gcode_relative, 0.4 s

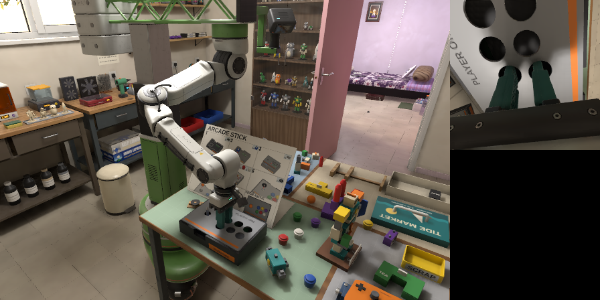R 522 -383 60, -1 -3 -100, -20 -98 3, 24. Base. Camera 903 -1015 686, -46 78 -43, 86 50 -1

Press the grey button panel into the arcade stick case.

G91 G1 X-0.3 Y-1.2 Z-3.7 A1.1 B-0.7 C0.0 S0.1
